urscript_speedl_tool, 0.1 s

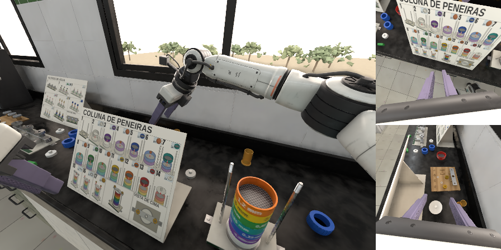R -103 254 498, -50 80 31, 53 0 85, 73. L -276 244 189, 0 93 36, 100 0 -1, 25. Base. Head -9 30. Camera 1374, 0 50 87, 100 0 0

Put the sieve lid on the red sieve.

speedl(in_tool([-0.131, 0.012, 0.190, 0.15, 0.29, -0.18]), a=5) # right
rq_move(118) # right
speedl(in_tool([0.000, 0.000, 0.000, 0.00, 0.00, 0.00]), a=5) # left
rq_move(206) # left
set_base([0.000, 0.000, 0.00])
set_head([0.00, 0.00])
